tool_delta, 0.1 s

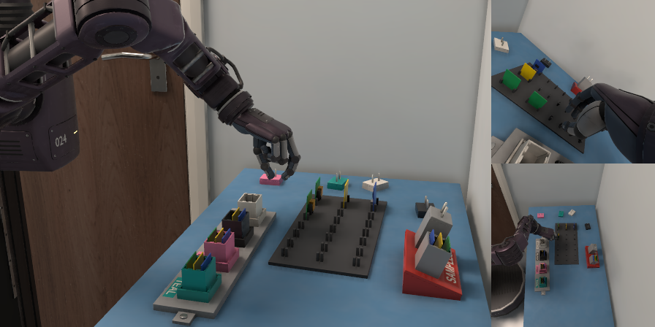R 51 294 898, 13 99 -4, 93 -14 -33, 14, tips 12 26 104, 20 53 105, 5 52 105, -8 34 54, -18 32 48. Base. Camera 400, 0 29 96, 100 2 0

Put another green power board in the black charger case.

R543527518500500499499t500500500i500500500m500500500r500499501l500500500 B500500500
